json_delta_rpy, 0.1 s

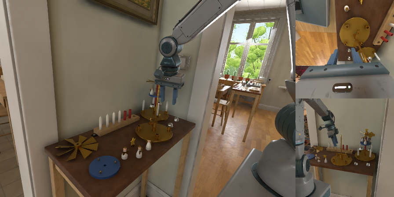R 480 7 197, 8 -24 -97, 95 31 1, 42. Base. Camera 103 500 369, 69 -67 -27, -67 -73 9

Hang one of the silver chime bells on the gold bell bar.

{"arm": {"position": {"x": 1.8, "y": -18.7, "z": -15.4}, "rotation": {"roll": -0.3, "pitch": -0.3, "yaw": 1.1}}}
